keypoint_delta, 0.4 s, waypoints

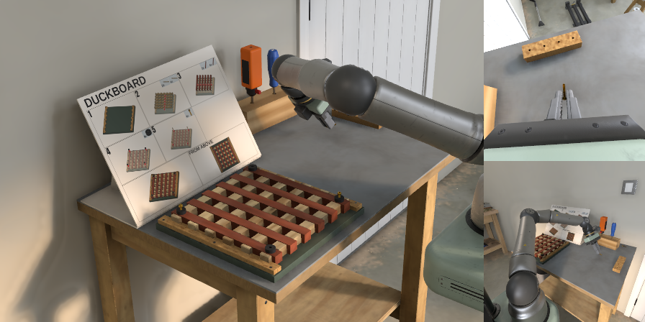R 191 852 1835, 47 80 37, 62 1 -79, 8. Base. Camera 897, -2 46 89, 100 4 0

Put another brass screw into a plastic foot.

R488452368442540443432539456 B500500500
